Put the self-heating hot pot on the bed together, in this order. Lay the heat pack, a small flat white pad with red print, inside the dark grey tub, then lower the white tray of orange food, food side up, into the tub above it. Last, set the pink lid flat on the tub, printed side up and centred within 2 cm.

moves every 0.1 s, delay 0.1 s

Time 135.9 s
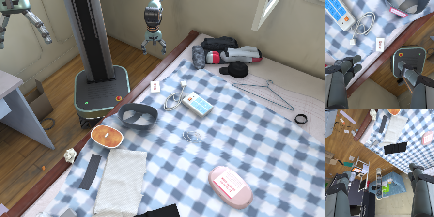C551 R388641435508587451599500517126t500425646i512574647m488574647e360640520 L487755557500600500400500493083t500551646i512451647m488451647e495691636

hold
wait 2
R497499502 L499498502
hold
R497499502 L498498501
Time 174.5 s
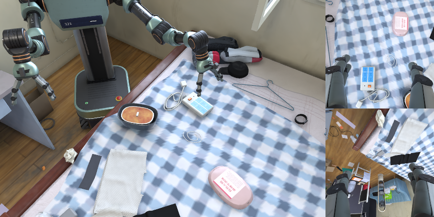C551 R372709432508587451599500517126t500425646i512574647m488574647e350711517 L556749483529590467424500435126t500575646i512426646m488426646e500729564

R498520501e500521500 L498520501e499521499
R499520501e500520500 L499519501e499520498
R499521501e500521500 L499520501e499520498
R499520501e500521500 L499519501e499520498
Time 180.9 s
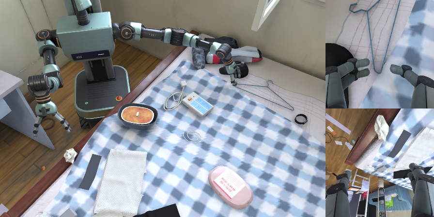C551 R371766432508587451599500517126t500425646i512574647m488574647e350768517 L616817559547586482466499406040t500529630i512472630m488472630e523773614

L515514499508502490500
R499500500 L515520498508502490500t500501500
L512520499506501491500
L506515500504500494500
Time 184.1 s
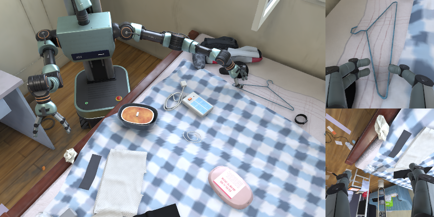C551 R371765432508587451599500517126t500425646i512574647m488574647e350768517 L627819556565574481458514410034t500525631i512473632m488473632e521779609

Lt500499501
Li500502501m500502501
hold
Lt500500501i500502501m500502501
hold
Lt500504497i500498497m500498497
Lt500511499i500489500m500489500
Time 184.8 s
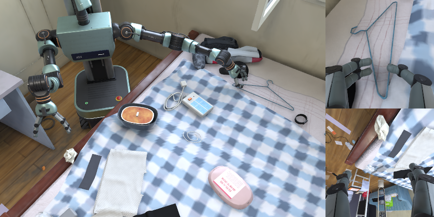C551 R371766432508587451599500517126t500425646i512574647m488574647e350768517 L627819556565574481458514410029t500523633i512477634m488476634e521779609

Lt500513503i500486504m500487504
hold
Li500495503
hold
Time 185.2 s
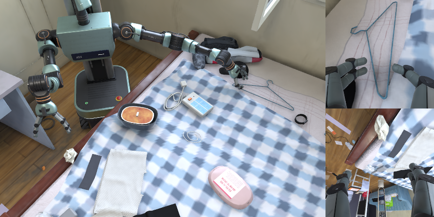C551 R371766432508587451599500517126t500425646i512574647m488574647e350768517 L627819556565574481458514410053t500535634i512464636m488465636e521779609

hold
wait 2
Lt500501501
hold
L500499500499500499500t500499499i500502497m500502497
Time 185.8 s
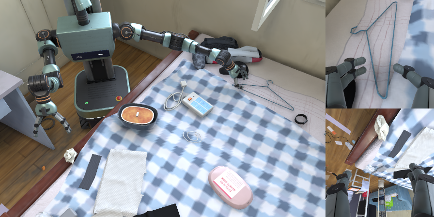C551 R371766432508587451599500517126t500425646i512574647m488574647e350768517 L627819556565574481458514410056t500537635i512463637m488464637e521779609

L505503498498499496500t500497499i500502500m500501500
L510509496498497493500t500495499i500503500m500503500
L510512496498497492500t500499500i500501500m500500499
L506512497498498494500t500499500i500502499m500502499
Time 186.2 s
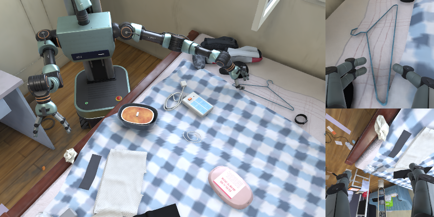C551 R371766432508587451599500517126t500425646i512574647m488574647e350768517 L629821555569570481460515409052t500535635i512465637m488465636e521781607

R499498501 L502508500t500499500i500502499m500502499
L500505500t500498499i500502498m500502499
L499504501t500502500i500498500m500499500
L498505501t500503499i500498499m500498499
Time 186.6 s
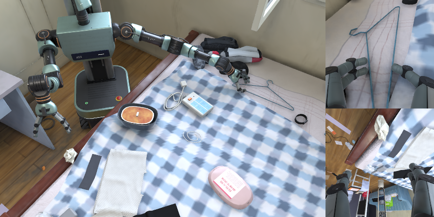C551 R371766432508587451599500517126t500425646i512574647m488574647e350768517 L631825554573566481463515408048t500533634i512467635m488467635e520783605

Lt500504499
L498505500t500504499
hold
Lt500505500
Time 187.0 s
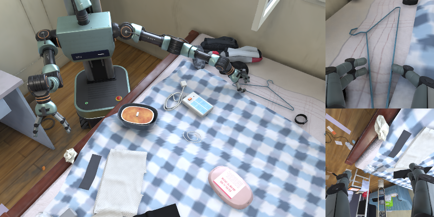C551 R371765432508587451599500517126t500425646i512574647m488574647e350768517 L631825554573566481463514408050t500533632i512466634m488466634e520783605

Lt500505501
hold
L498503499t500508504i500496505m500496505
L500496499500501498500t500513508i500495506m500495506
L504490498498502497500m500496505
L508493497498504494500t500508503
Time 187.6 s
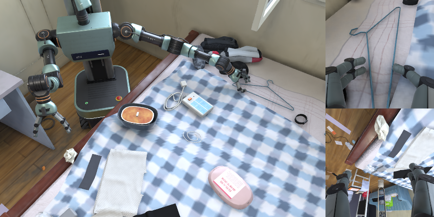C551 R371766432508587451599500517126t500425646i512574647m488574647e350768517 L632825554573565480463513408059t500538636i512462638m488462638e520783605

L511500496498505492500t500499500m500500501
R499499501 L507506497498503494500t500495500
L502505499
L499503501t500497500
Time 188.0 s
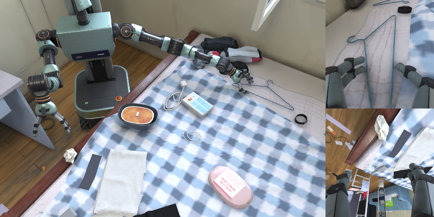C551 R371766432508587451599500517126t500425646i512574647m488574647e350768517 L636825552577559473459513410065t500543639i512460640m488460640e519784602

L499503502501500500500t500498500
hold
hold
L502503505499500497500
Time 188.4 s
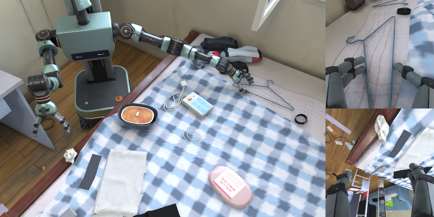C551 R371766432508587451599500517126t500425646i512574647m488574647e350768517 L636825552577558473458513410064t500541639i512460640m488460640e519784602

L504504507498501495500t500498501
L506503508498501494500
L507503508499500494500
L507503507499500495500
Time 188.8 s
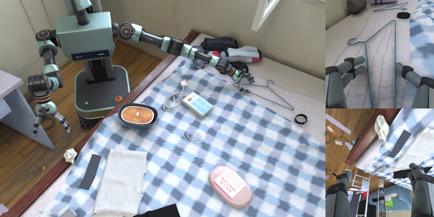C551 R371766432508587451599500517126t500425646i512574647m488574647e350768517 L638825553580552470458512410063t500541640i512460640m488460640e519785604

L507503506500500496500t500498500
L504502504501500497500
hold
hold
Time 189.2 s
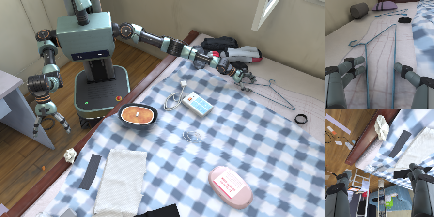C551 R371766432508587451599500517126t500425646i512574647m488574647e350768517 L641825555583546468458513410062t500540640i512460640m488460640e519784601

R500499501 L496496503502499502500t500498498i500505495m500505495
L492492504503498505500t500496493i500505493m500505493
L486492505505496509500i500505493m500505493
L482496507508494512500t500498495m500502495
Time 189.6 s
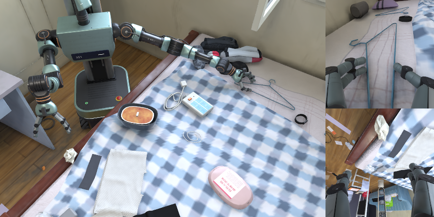C551 R372766432508587451599500517126t500425646i512574647m488574647e350768517 L639824555582550470459513410055t500537637i512465636m488465636e519785605

L484502506507494511500t500499498i500501498
L489506504504496507500t500499498
L494507502502499503500t500499503i500502499m500502500
L497505501501500501500t500498503i500503499m500503500
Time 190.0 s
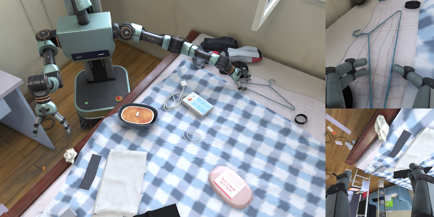C551 R371766432508587451599500517126t500425646i512574647m488574647e350768517 L634825558576562481464516408050t500535631i512467632m488467631e520783608

Lt500499499i500499500m500500501
Lt500500498i500499500m500499500
Lt500501498
Lt500501499
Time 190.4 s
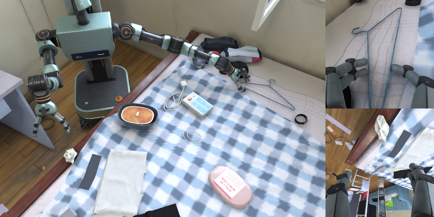C551 R371766432508587451599500517126t500425646i512574647m488574647e350768517 L633826557575563481464516408048t500533631i512468631m488468632e520784607

L499502502t500501499
hold
Lt500496499i500504499m500504499
L499502502500500500500t500495500i500505499m500505499
L499502503499500501500
Li500505500m500502500
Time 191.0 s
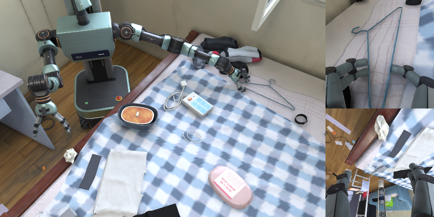C551 R371766432508587451599500517126t500425646i512574647m488574647e350768517 L633827558575563481464516408044t500531629i512470631m488470631e520784607

Lt500497500i500501500
Lt500494498i500501499m500503499
Lt500493498i500501499m500504499
hold
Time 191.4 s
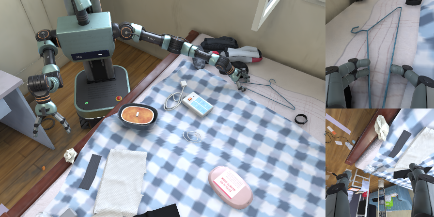C551 R371766432508587451599500517126t500425646i512574647m488574647e350768517 L633827558575564481463515408041t500530630i512474630m488470631e520783607

Lm500505499
Li500501500
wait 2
L500498501
L499495501
L499491501m500507498
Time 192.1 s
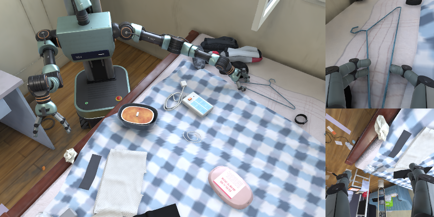C551 R371766432508587451599500517126t500425646i512574647m488574647e350768517 L633826558575564481464515408040t500529630i512475630m488469631e520783607

L499488501
L499488501t500497499i500501499m500504499
L499490501i500502500m500502500
L499493501t500503501i500500501m500499501
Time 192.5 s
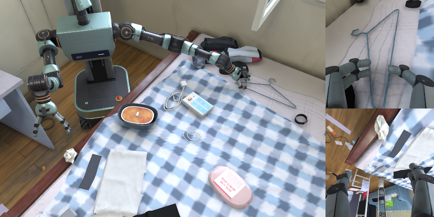C551 R371766432508587451599500517126t500425646i512574647m488574647e350768517 L633823558574564481464515408031t500524628i512475630m488475629e520782608

Lt500501501i500501501m500501501
Lt500501501i500500501m500500501
Lt500500501
L497498501500500501500t500496500i500504500m500504500
L491498501498500508500t500495500i500505500m500505500
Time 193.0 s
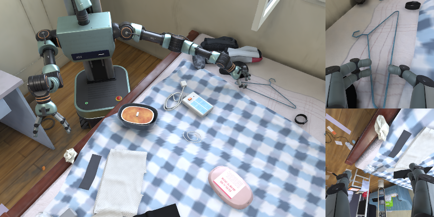C551 R371766432508587451599500517126t500425646i512574647m488574647e350768517 L633822558575564481464515408032t500525629i512476631m488476630e521781609

L484499501496500516500t500496500i500505500m500505500
L480499501496500520500t500497500i500505500m500505500
L480501501496500520500i500504500m500504500
L485505500497500515500t500498500m500503500
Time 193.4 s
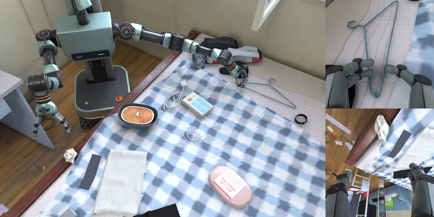C551 R371766432508587451599500517126t500425646i512574647m488574647e350768517 L628822558562576478462505408021t500520629i512482631m488481630e521779607

L491508500498500508500t500500501i500501500m500500501
L495508500t500498499i500503499m500502499
L498505502t500498500i500501500m500501500
Lt500497499i500502499m500503499
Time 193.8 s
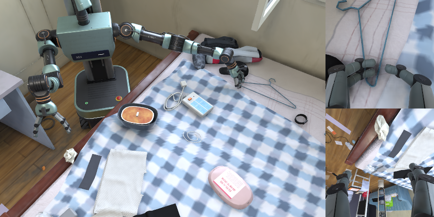C551 R371766432508587451599500517126t500425646i512574647m488574647e350768517 L624826558550583476462496408017t500519629i512484630m488484631e521777603

Lt500499501i500499501m500500501
hold
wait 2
L493500503501500504500m500499501
L487500505502500507500m500498501
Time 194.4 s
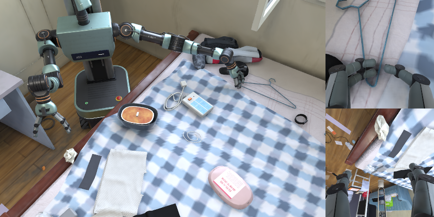C551 R371766432508587451599500517126t500425646i512574647m488574647e350768517 L624826558550583476462497408015t500517630i512485631m488485630e521777603

L484500507502499508500
L483500508502499509500
L483500508502500510500
L482500507502500509500
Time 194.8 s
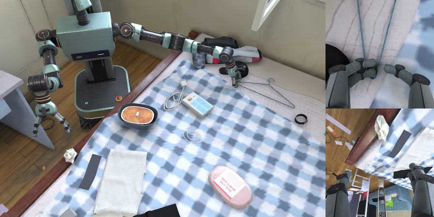C551 R371766432508587451599500517126t500425646i512574647m488574647e350768517 L618827561541589480463496407015t500517630i512485631m488485630e521777605

L482500507502500509500
L482501508502500509500
L482501507502500509500
L482502507503500509500
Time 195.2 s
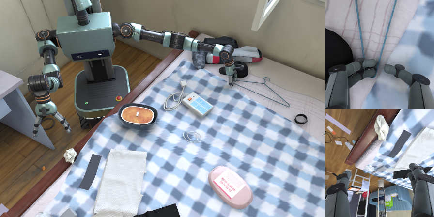C551 R371766432508587451599500517126t500425646i512574647m488574647e350768517 L612827564529594482464494407015t500516630i512485631m488484631e522775607

L481502507503500509500t500501500m500501500
L481503507503501509500
L481504507503501509500
L481505506503501509500
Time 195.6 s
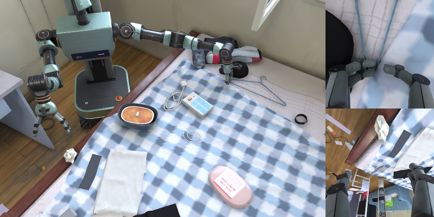C551 R371766432508587451599500517126t500425646i512574647m488574647e350768517 L605826567518597485465492407014t500516629i512485631m488484631e522774608

L482505506503501509500t500502502
L483506505502501508500
L488506503502500505500t500504504
Lt500505505
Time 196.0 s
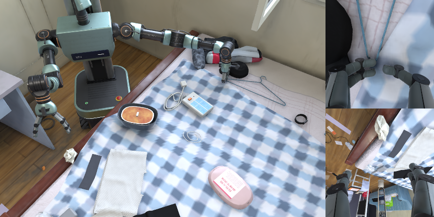C551 R371766432508587451599500517126t500425646i512574647m488574647e350768517 L598826569506599487466490407012t500514627i512485631m488485631e522774609

hold
Lt500506506
hold
Lt500507507
L497506499501501500500t500512507i500496500m500496500
L497504499t500523506i500487500m500487500
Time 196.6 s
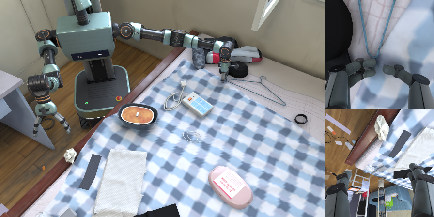C551 R371766432508587451599500517126t500425646i512574647m488574647e350768517 L597826570505599488466490406012t500514627i512485631m488485631e522773609

L498501498t500533507i500480505m500480505
L498497496t500541512i500484507m500484507
L499496495500502499500t500538510i500490506m500490506
L500497494498503499500t500531507i500493505m500493505
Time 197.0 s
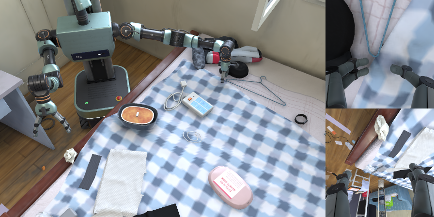C551 R371766432508587451599500517126t500425646i512574647m488574647e350768517 L597824570504599488466491406049t500533632i512467636m488467636e523773609

L502500491497503498500t500521503i500496503
L505497492497503497500t500504500
L505494493496504497500t500493500
R498498501 L505494493495504497500t500483500
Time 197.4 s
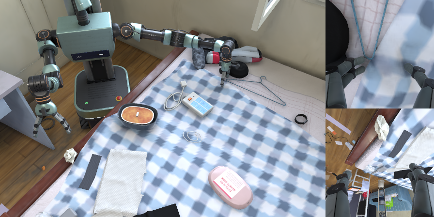C551 R371766432508587451599500517126t500425646i512574647m488574647e350768517 L598823567506599484462488408084t500562639i512461640m488460640e522773608

R498499501 L505496493495504497500t500482500
L505496493495504497500t500487500
L505496493495504497500t500493500
L504496494496504497500
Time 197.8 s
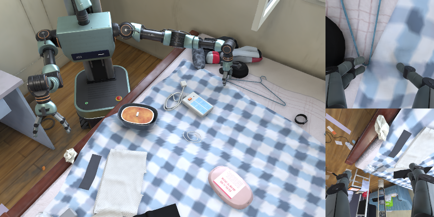C551 R371765432508587451599500517126t500425646i512574647m488574647e350768517 L601822564508597477456483412066t500544639i512460640m488460641e522772606

L504496494496503497500
R500499501 L504496495496503498500
L502497497497502499500
L500498498
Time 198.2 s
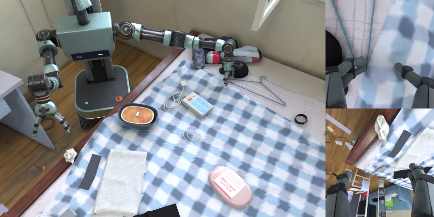C551 R371766432508587451599500517126t500425646i512574647m488574647e350768517 L603820561510595471451479415063t500541639i512461640m488460641e522771604

L499499500500500499500
hold
L499498501
hold
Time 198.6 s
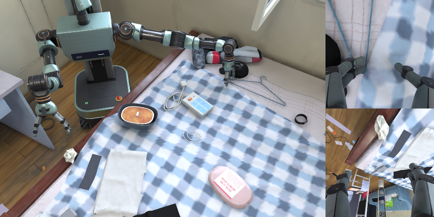C551 R371765432508587451599500517126t500425646i512574647m488574647e350768517 L604820560510595470450478416063t500541639i512461640m488460641e522771603

hold
L499503502499500500500
L500507503
L497507506500500502500
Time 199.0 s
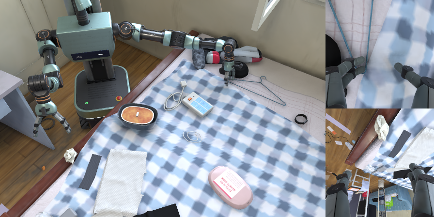C551 R371765432508587451599500517126t500425646i512574647m488574647e350768517 L604821560510595469450478416063t500541639i512461640m488460641e522771603

L492503507501501504500
L489500509502501505500
L489500509503501505500
L488500509503501505500
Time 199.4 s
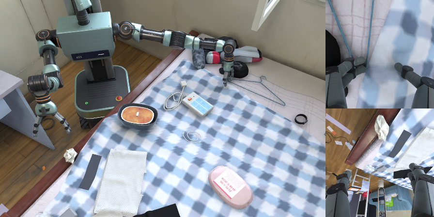C551 R371765432508587451599500517126t500425646i512574647m488574647e350768517 L602823563506595470450477416063t500541639i512461640m488461640e522771603

L488500509503501505500
L489500509503501505500
L490499508502501504500
L493499505501501503500
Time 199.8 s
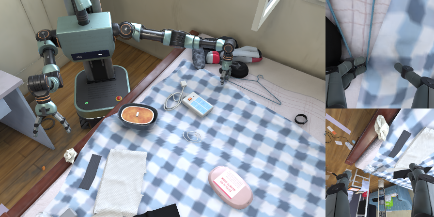C551 R371765432508587451599500517126t500425646i512574647m488574647e350768517 L598823567499597475451477416062t500541639i512461640m488461640e522771605

R499499501
Lm500498501
hold
Lt500498498i500504495m500504495
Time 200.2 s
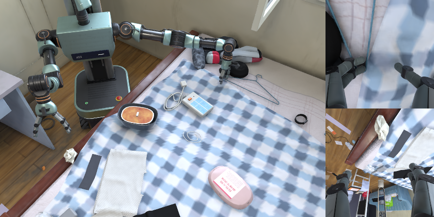C551 R371766432508587451599500517126t500425646i512574647m488574647e350768517 L596823568496597476451477416063t500541639i512461640m488461641e523770605

L498495501t500490492i500512490m500512490
L499490501t500488490i500512491
L500488503502498499500i500510495m500510495
L500490504503496499500t500496497i500509499m500509499
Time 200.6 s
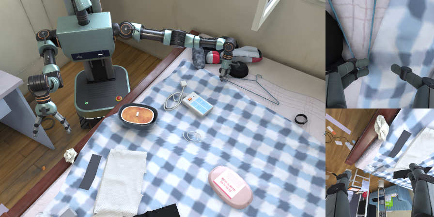C551 R371766432508587451599500517126t500425646i512574647m488574647e350768517 L596821568496597476451477416041t500530631i512472631m488472631e523770605

L502495507506494498500i500512500m500513500
L503499508507492498500t500497501i500511500m500512500
L503502509508491498500t500492500i500505499m500506499
L503502509507492498500t500487500i500504500m500504499
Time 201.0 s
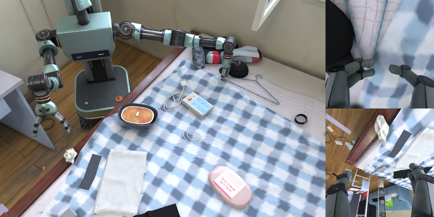C551 R371766432508587451599500517126t500425646i512574647m488574647e350768517 L598820571500599484459486410024t500526630i512484631m488485631e523770605

L503502509507492498500t500497500i500501500
L504502509507491497500t500500498i500505498m500504498
L504503509507492497500t500499500i500501500m500501500
L503504509506493497500t500495500
